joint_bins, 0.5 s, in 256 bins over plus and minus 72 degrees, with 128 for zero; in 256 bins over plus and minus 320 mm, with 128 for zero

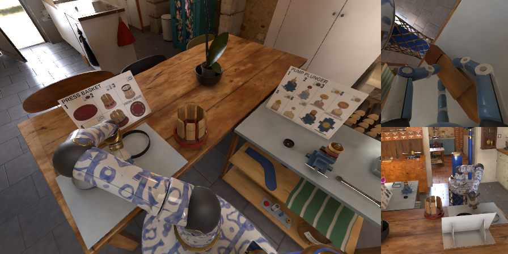R joints -33 68 -47 88 -129 -92 146, 427 84 849, -61 24 -76, 79 10 -60, 37, tips 0 -18 141, 29 9 145, -29 9 145. Torso joints 565. Base. Camera -4 97 1586, 46 -46 -76, -70 -71 0

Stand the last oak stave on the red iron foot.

154 106 133 163 165 149 79 39 128 128 128 128 128 128 128 128 128 128 128 128 128
